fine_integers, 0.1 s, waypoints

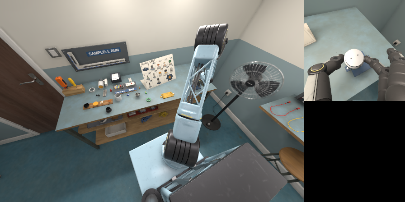R 575 -655 103, 60 -45 -67, -59 -80 1, 53, tips 0 -40 176, 30 101 174, 0 36 178, -30 110 169. Base. Camera 8 169 857, 55 -27 -79, -43 -90 0
57458,-65524,10283,25193,-8247,11215,5311,0,-4004,17585,3034,10092,17359,0,3638,17830,-3034,11028,16876,0,0,0

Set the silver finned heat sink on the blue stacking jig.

57371,-67574,10132,24632,-8767,11438,3829,0,-3449,17485,3034,10141,17327,0,2739,17592,-3034,10962,16926,30,0,-12
